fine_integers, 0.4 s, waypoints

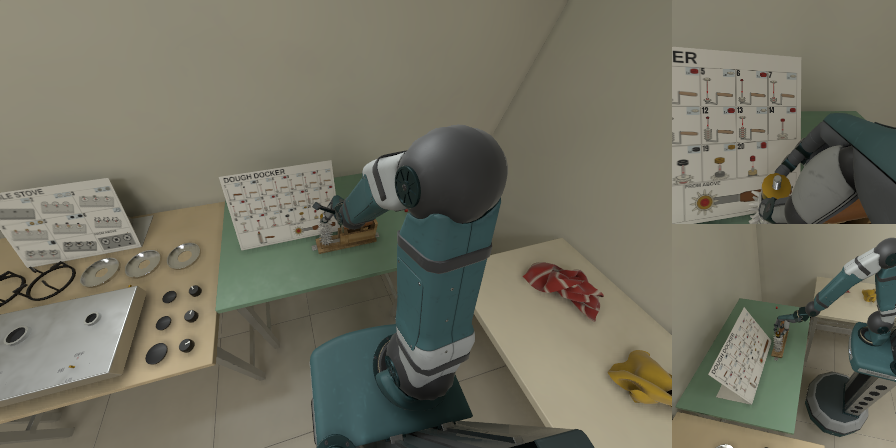R 550 106 186, 25 48 -84, 89 -46 1, 14, tips 14 25 124, 15 63 125, 7 44 65. Base. Head -10 50. Camera 16 159 778, 63 -11 -77, -17 -98 0
54958,10606,18563,-23593,-14415,-6991,1403,1362,2455,12429,1519,6297,12523,671,4420,6525,0,0,0,-1742,8739

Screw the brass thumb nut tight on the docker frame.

54717,10384,18443,-22487,-10631,-11657,40,1662,4096,12032,1739,4786,12026,668,4417,6326,-4,1,2,-1742,8738
